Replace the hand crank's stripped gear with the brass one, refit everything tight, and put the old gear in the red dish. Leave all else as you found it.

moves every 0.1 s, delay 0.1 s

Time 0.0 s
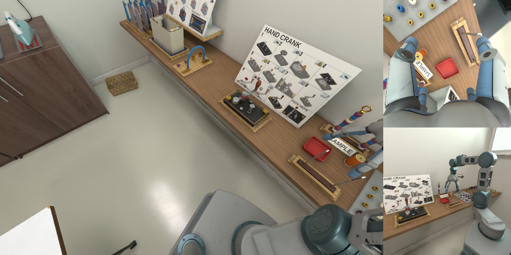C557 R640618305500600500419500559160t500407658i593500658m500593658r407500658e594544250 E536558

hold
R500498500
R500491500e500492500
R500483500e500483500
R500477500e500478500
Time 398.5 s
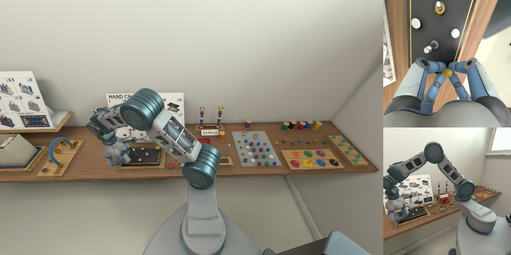C544 R411670366503600502440504420017t500482656i518500656m500519656r481500656e465567341 E457545

R499499500502555501500t500527482
R500499501502556501500i461500469m500461470r539500470e501499500
R500498501503555502500
R500498501503555502500
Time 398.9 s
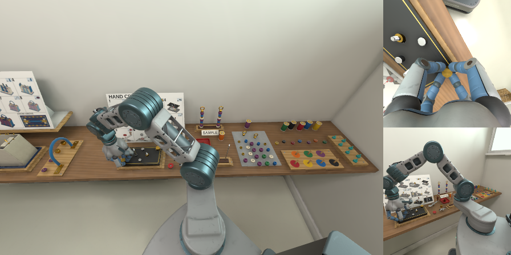C544 R411670366504600502401504489017t500482656i518500656m500518656r482500656e464566341 E457545

R499498501502555501500
R499498501502555501500
R500498501502555501500e501500500
R500498501503554502500
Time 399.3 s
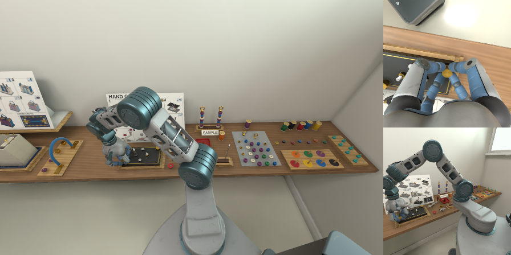C544 R411670366504600502424502564017t500482656i517500656m500518656r481500656e464565341 E457545

R500498501503554502500
R500498501502555501500
R500498501502555501500
R500498501502555501500
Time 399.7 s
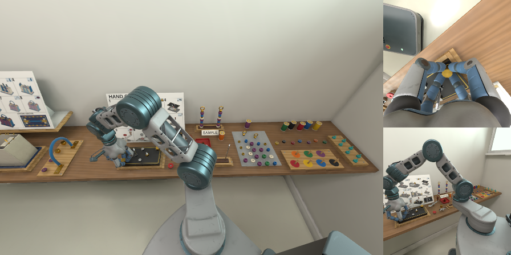C544 R411670366504600502484498599017t500483656i517500656m500519656r481500656e463565341 E457545

R500498501503555502500
R500498501503555502500t500526484i462500471m500460469r540500469e501499499
R501498501502555501500
R501498501502555501500
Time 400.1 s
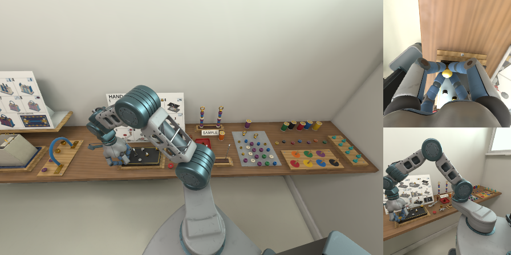C544 R411670366503600502568496573017t500483656i518500656m500519657r481500656e463564341 E457545

R501499501502555501500
R501499501503556501500
R501499500503553501500
R501499500502534501500
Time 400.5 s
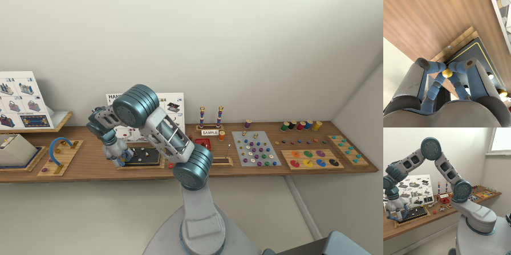C544 R410670366503600502600496503017t500483656i518500656m500519657r481500656e462563340 E457545

R501499500501514500500
R501499500i461500469m499458467r541500468
hold
Rt500519489i469500479m499465477r532500478
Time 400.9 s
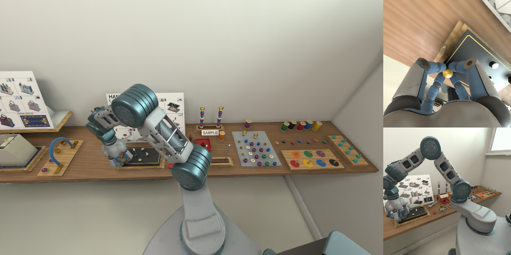C544 R410670366503600503599497484018t500483655i518500656m500521657r481500656e462562340 E457545

R502499500t500507497i488500494m500487494r512500494
Rt500499500i501500500m500501500r499500500
Rt500497500i503500500m500503500r497500500
Rt500495500i505500500m500504500r496500500
Rt500493500i507500500m500506499r494500499
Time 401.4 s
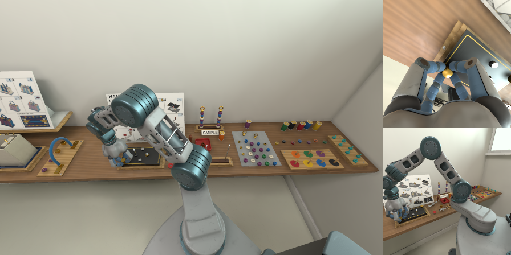C544 R410670366503600503598497482024t500481656i520500657m500523658r478500657e461562340 E457545

Rt500492501m500504500r495500500
Rt500495501m500502500
Ri502500501
hold
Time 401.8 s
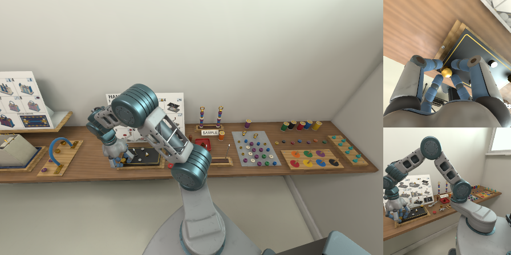C544 R411670366504600503598497482037t500472657i528500657m500528657r472500657e461562340 E457545

hold
R500489500
R501478500e512496498
R504472501500499500500e516492497
R509471502499497500500
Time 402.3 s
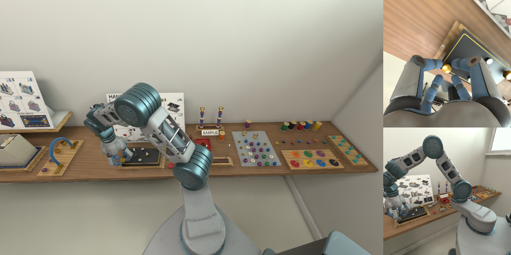C544 R411665366504600503598497482037t500472657i528500658m500528657r472500657e464561339 E457545

R518473503499493500500
R531475504499490500500
R542477506499487500500
R547482507499485500500
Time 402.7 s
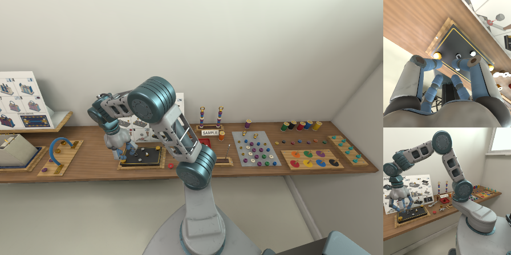C544 R421652368503600502600497494037t500472657i528500658m500528657r472500657e475556338 E457545

R550487507499484500500
R552491507499483499500
R553494507499483499500
R552496508499483500500
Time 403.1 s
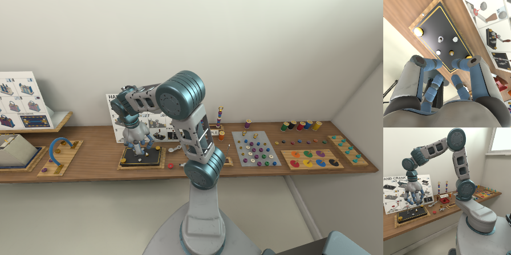C544 R442647370502600502598498519037t500472657i528500658m500528657r472500657e493550335 E457545

R552499508499483500500
R553502507499483500500
R553504507499483500500
R552506508499483500500
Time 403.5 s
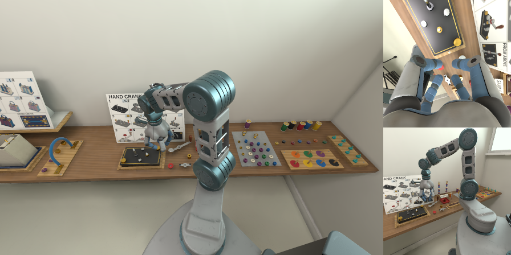C544 R465647373501600502590499543037t500472657i528500658m500528657r472500657e510548330 E457545

R551511508499483499500
R549515507499484499500
R544518506499486500500
R538521505500488500500
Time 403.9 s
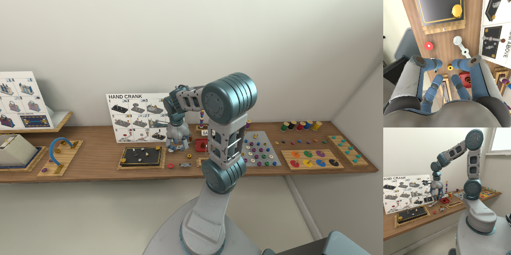C544 R484652376501600500579499562037t500472657i528500658m500528657r472500657e521548327 E457545

R527523504500491500500
R516521503500495500500e503505510
R507516502500498500500
R503510500
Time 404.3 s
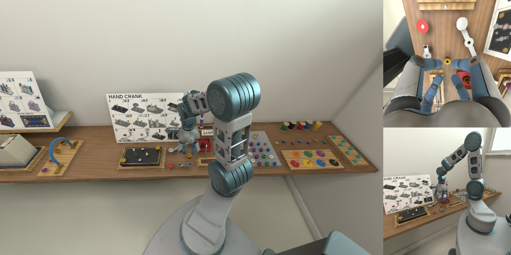C544 R497661378500600500570500572037t500472657i528500658m500528657r472500657e524549330 E457545

hold
R500501500
hold
hold
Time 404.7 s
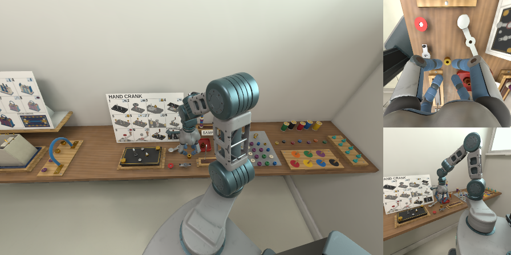C544 R497663378500600500569500572037t500472657i528500658m500528657r472500657e524549332 E457545

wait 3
R500511500
R500523501
R500529501
R500527500
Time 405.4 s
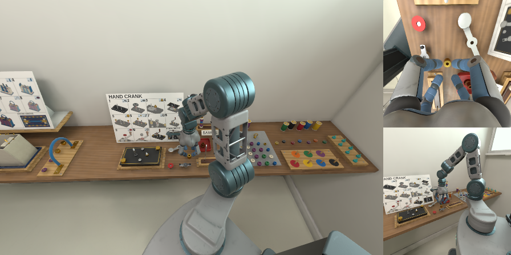C544 R497668378500600500569500572037t500472657i528500658m500528657r472500657e522550335 E457545

R500521499
R500514500
R500507500
R500502500
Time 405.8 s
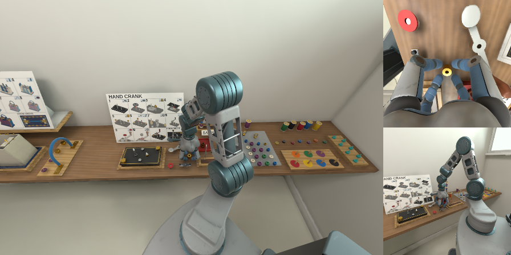C544 R497677378500600500569500572037t500472657i528500658m500528657r472500657e518553342 E457545

hold
hold
Rt500504500i494500500m500495500r504500500
hold
Rt500504500i494500500m500495500r504500500
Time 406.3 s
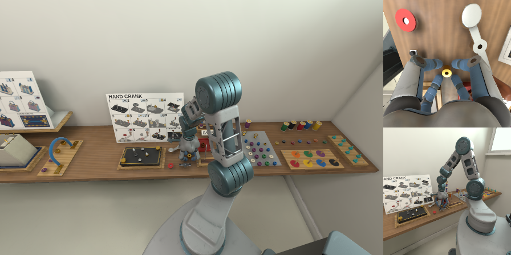C544 R497678378500600500569500572035t500473657i527500658m500527657r473500657e517554342 E457545

Rt500504500i494500499m500495500r504500500
Rt500504500i494500499m500495500r504500500
Rt500504500i495500500m500495500r504500500
Rt500504500i496500500m500495500r504500500
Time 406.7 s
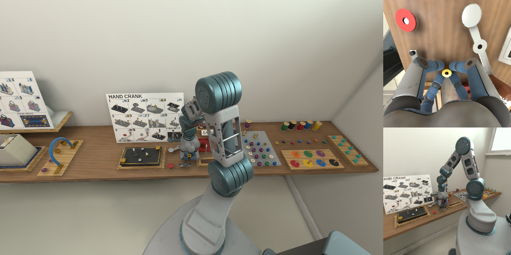C544 R497678378500600500569500572023t500478657i519500657m500521657r478500657e517554342 E457545

Rt500502500i501500500m500495500r499500500
Rt500502499i495500498m500495498r505500498
Rt500508496i486500493m500487493r514500494
Rt500513493i478500488m500480488r521500489
Rt500514492i478500487m500479487r522500488
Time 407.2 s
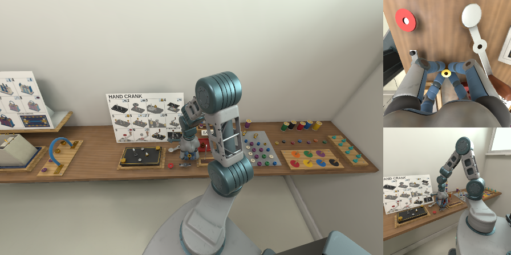C544 R497678378500600500569500572017t500481657i517500657m500517658r480500657e517554342 E457545

Rm500480488
Rt500513493i480500488
hold
Ri481500489
hold
R499493500
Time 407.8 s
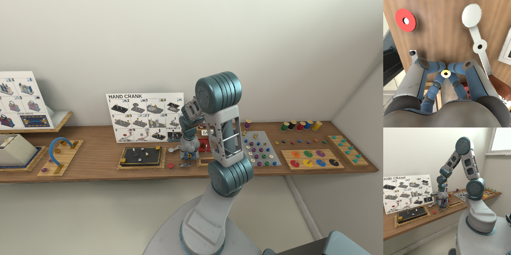C544 R497678378500600500569500572015t500481656i515500656m500516657r480500657e517554342 E457545

R498482500
R493471499
R485463499
R474462500
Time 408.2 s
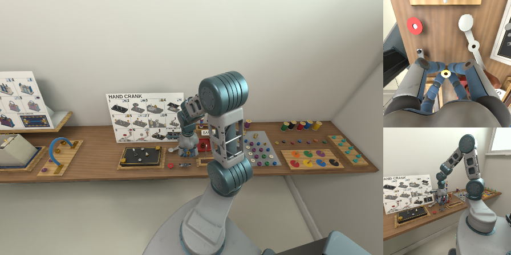C544 R495669378500600500569500572015t500481656i515500656m500516657r480500657e519551337 E457545

R463465499
R454470499
R450475498
R448480498i481499489m499481489r522499487
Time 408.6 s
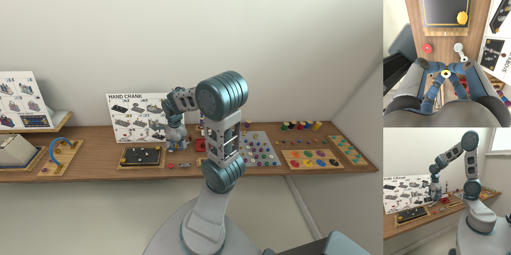C544 R479655378500600500569500572015t500481656i515500656m500516657r480500657e517549332 E457545

R446484498
R445487498
R445489498e469506512
R446491498
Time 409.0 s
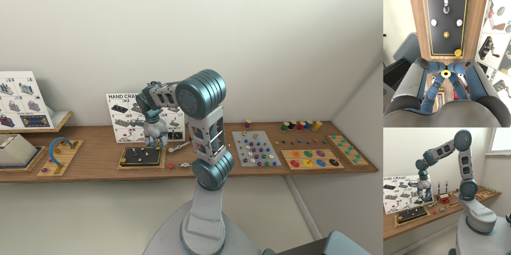C544 R456648377500600500569500572015t500481656i515500656m500516657r480500657e506549334 E457545

R447494498
R449496499i481499489m499481489r522499488
R456497499i481499489m499481489r522499488
R466498499i481499490m499481489r522499488
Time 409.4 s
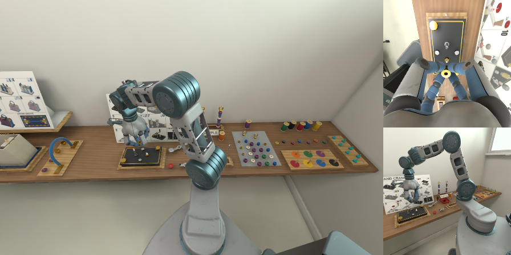C544 R434645377500600500569500572015t500481656i515500656m500516657r480500657e491553339 E457545

R476499499i481499490m499481489r522499488
R486499499i481498489m499481489r522498488
R494499500i481498489m499481489r522498488
Ri481498489m498481489r522498488
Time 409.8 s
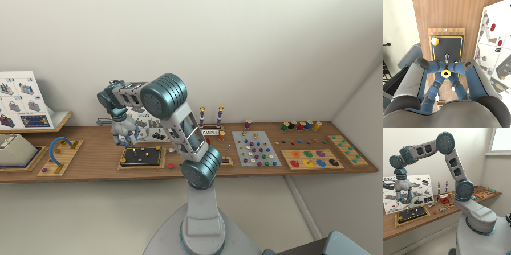C544 R424645376500600500569500572015t500481656i515500657m500516657r480500657e482555341 E457545

R500500500i481498489m498481489r522498488
Ri481498489m498481489r522498488
Ri481498489m498481489r522498488
Ri481498489m498481489r522498488
Ri481498489m498481488r522498487
Ri481498489m498481488r522498487
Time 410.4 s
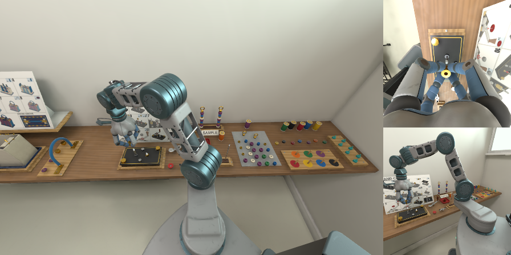C544 R424645376500600500569500572015t500481656i515500657m500516657r480500657e482555341 E457545

R500500500500501500500i481498489m498481489r522498488
Ri481498489m498481489r522498488
Ri481498489m498481489r522498488
R500505500i481498489m498481489r522498487
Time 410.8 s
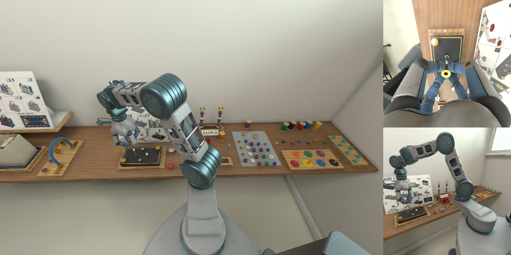C544 R424645376500600500570500571015t500481656i515500657m500516656r480500657e482555341 E457545

R500515501i481498489m498481489r522498487
R500521501i481498489m498481489r522498487
R500519501i481498489m498481489r522498488
R500514500i481498489m498481489r522498488
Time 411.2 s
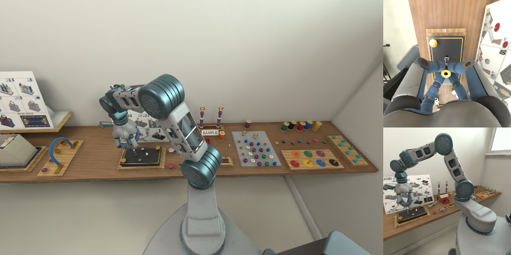C544 R424652376500600500570500571015t500481656i515500657m500516656r480500657e480556342 E457545

R500510500i481497489m498481489r522497488
R501507500i481497489m498481489r522497487
Ri481497489m498481489r522497487
Ri481497489m498481489r522497487
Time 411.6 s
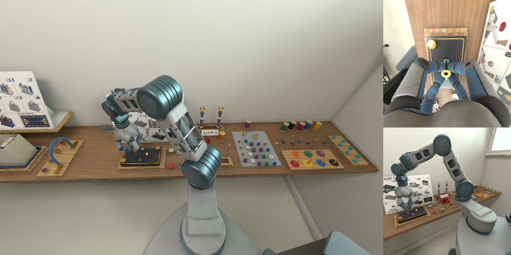C544 R424656377500600500570500571015t500481656i515500657m500516656r480500657e479557343 E457545

Ri481497489m498481489r522497487
Ri481497489m498481489r522497488
R500505500i481497489m497481489r522497488
R500514500i481497489m497481489r522497487
R500521500i481497489m497481489r522497487
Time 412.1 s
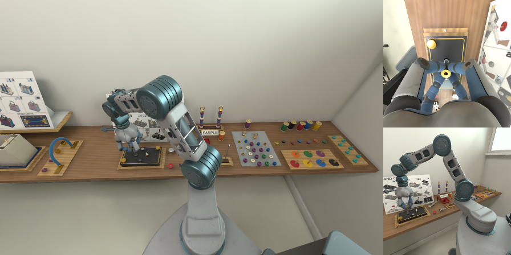C544 R424657377500600500570500571015t500481656i515500657m500516656r480500656e478558343 E457545

R501524500i481497489m497481489r522497487
R501522500i481497489m497481489r522497487
R501516500i481497489m497481489r522497487
R501509500i481497489m497482489r522497487
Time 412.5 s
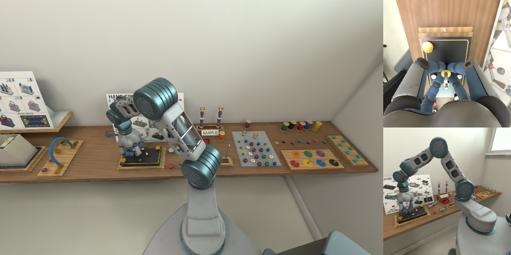C544 R424667377500600500570500572015t500481656i515500657m500516656r480500656e475560345 E457545

Ri481497489m497482489r522497487
Ri481497490m497482490r522497488
Ri481497490m497482490r522497488
Ri481497490m497482490r522497488
R500501500t500507497i490498495m499491495r512498494
Rt500501500i500500499m500500499r499500500
Rt500498500i502500500m500502500r498500500
Rt500496500i504500500m500504500r496500500
Rt500492500i510500500m500509500r493500500
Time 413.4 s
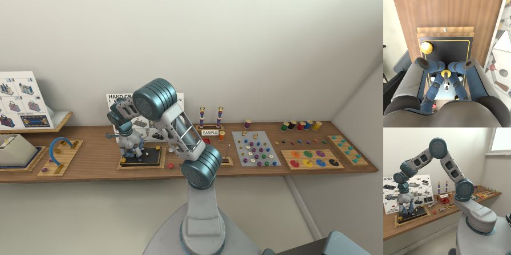C544 R424668377500600500570500571019t500480657i517500657m500518657r479500657e474561346 E457545

Rt500491500i511500500m500509500r493500500
Rt500496501i507500501m500507501r497500501
Rm500503501r499500501
hold
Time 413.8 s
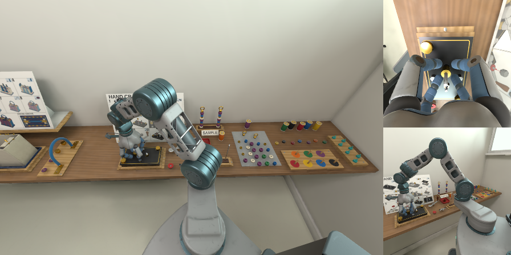C544 R424668377500600500570500571036t500472657i528500658m500527657r472500657e474561346 E457545

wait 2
R500489500
R500477500
R500468500
R501467500500499500500e514493493
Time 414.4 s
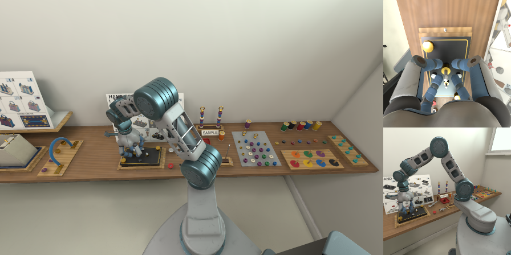C544 R424665377500600500570500571036t500472658i528500658m500528657r472500658e476559344 E457545

R504473499500497500500
R510481498500494499500
R520488496500486499500
R533494493500477500500
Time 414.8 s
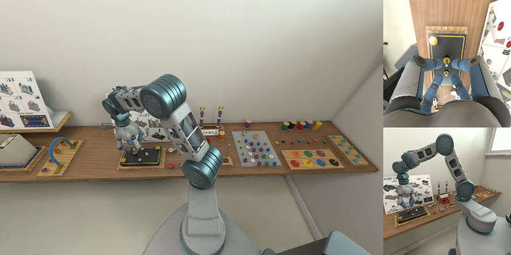C544 R426652376500600500566500575036t500472658i528500658m500528657r472500658e482556341 E457545

R545497491499470500500
R551499490499466499500
R553501489500464499500
R555501489500463500500
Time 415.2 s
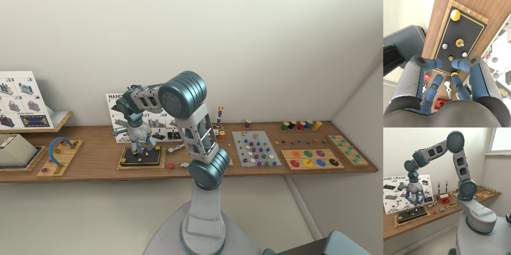C544 R441650373500600500537500593036t500472658i528500658m500528657r472500658e497551336 E457545

R555501489499463500500
R554503489499463499500
R553503489500464499500
R551503489500465499500
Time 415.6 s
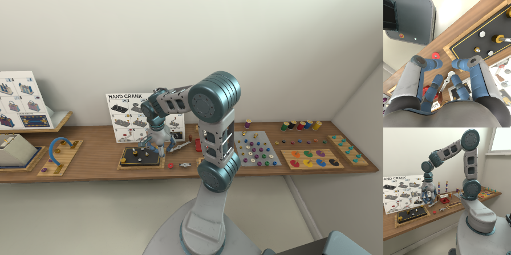C544 R464650368499600500483500599036t500472658i528500658m500528657r472500658e515548328 E457545

R545503491499469499500
R537503493499474499500
R528503495500481499500
R519502496500487499500
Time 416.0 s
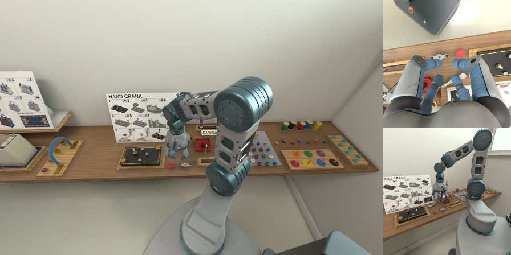C544 R487652364499600500435500576036t500472658i528500658m500528657r472500658e529547320 E457545

R509501498
hold
R500500500500500500500
hold
